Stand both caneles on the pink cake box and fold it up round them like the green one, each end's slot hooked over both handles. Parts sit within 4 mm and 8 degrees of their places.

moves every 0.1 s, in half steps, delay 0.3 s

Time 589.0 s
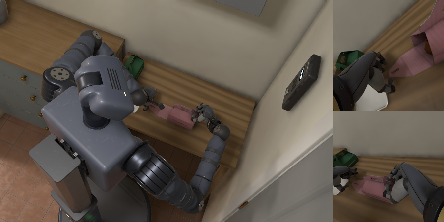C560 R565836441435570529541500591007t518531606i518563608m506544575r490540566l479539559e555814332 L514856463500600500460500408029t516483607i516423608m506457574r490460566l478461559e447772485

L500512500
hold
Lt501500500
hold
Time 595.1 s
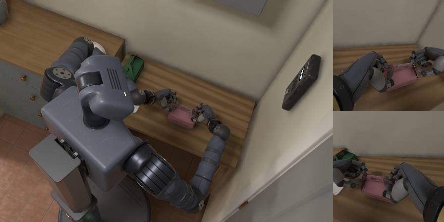C560 R565836441435570529541500591007t518531606i518563608m506544575r490540566l479539559e555814332 L543836450565571473462500408007t518469607i518437608m506457574r490460566l479461560e439780483

Ri500501500 L508500494
L505500496500498500500
hold
Rt499500501
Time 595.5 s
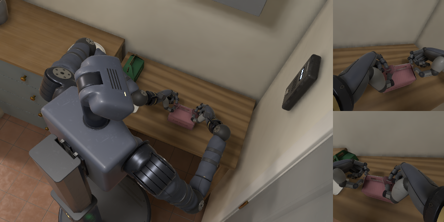C560 R565836441435570529541500591007t518531606i518562607m506544575r490540566l479539559e555814332 L545836449565571473462500408007t518469607i518437608m506457574r490460566l479461560e441781482

hold
R504504498i499500501 L496502502i500501501
R517514495499496498500t500500501i499500501 L483510507e484494504
R527522493499494498500 L472520512
R527530493500494500500 L470528512
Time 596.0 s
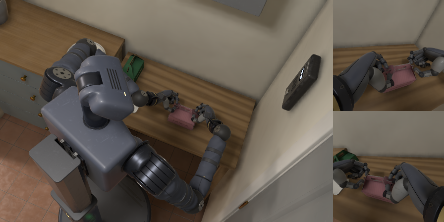C560 R565835441435570529541500591007t517531606i518563607m506544575r490540566l479539559e555814332 L545836449566571474462500407007t517469607i518437608m506457574r490460566l479461560e441781482

R517532495t500500499i500500499 L479532507i500500499
R504522498 L494524502
R493514503 L507514497
R489508505 L513504495
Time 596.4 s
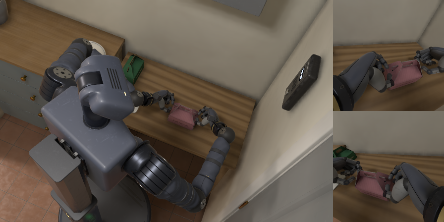C560 R570841439434571526537500593008t517531607i518563608m506544575r490540566l479539559e557813333 L540841451565571474462500407007t517469607i518437609m506457574r490460566l479461560e437781482

R489502505 L511502495
Ri500500501
hold
L506500498
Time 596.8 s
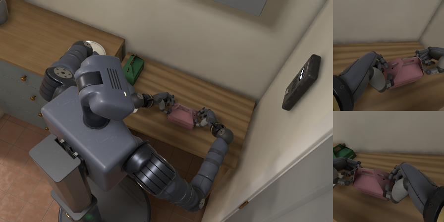C560 R569844440435571527538500593007t517531606i518563607m506544575r490540566l479539559e556813334 L541844451565571474462500407007t517469606i518437607m506457574r490460566l479461560e437784481

Ri500500502 Li500499501
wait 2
R501486497 L494486500e498486510
R510472494t500498501i499503502 L484472502t500502501i499496502
R515466489i499503500 L480468504t500502500i499497500
R514468486t500496500i499504499 L482468499t500504500i500497500
R512468486t500496500i500503499 L484468498i500498499
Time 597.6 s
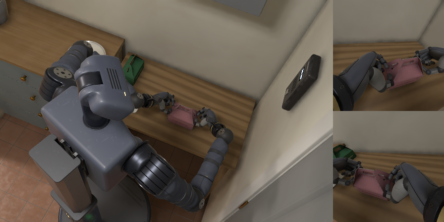C560 R569843440434571527538500593007t517531606i518563608m506544575r490540566l479539559e556814334 L541842451566571473462500407007t517469606i518437608m506457574r490460566l479461560e437783482

R510470487 L486468497t500504500i500497500
R507470486t500496500i500504499 L485470495t499504500i499496500e489482509
R507470486t500496500 L483470496e489480509
R507470486t499495500i499505500 L485470495t499504500i499496500e488484507
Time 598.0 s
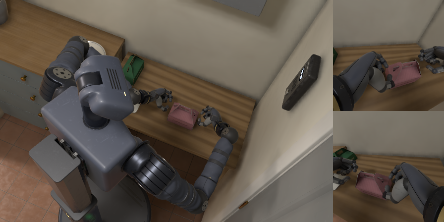C560 R572835437435571527538500593013t517527606i517567608m506544575r490540566l479539559e559812332 L537835451565571474463500407013t517473607i518433608m506457574r490460566l479461560e433779484

R509468485 L485470495t500503500i500497500e488484507
R507470486t499496500i499505500 L485470495t500505500i500495500
R507470486 L485470495t500503500
R508472488t499495501i499505500 L486472497t499505500i499495499
